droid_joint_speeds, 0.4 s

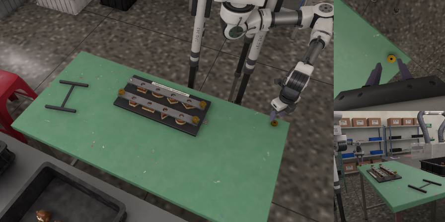R joints -104 98 94 128 -94 -82 118, 529 245 68, 0 0 -100, -62 78 0, 43. Torso joints 614. Base. Camera 1264 -103 1023, -57 -11 -81, -19 98 0

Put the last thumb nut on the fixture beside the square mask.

[0.00, -0.05, 0.13, -0.04, 0.10, 0.08, -0.06, 0.61, -0.003, 0.000, 0.000, 0.000]
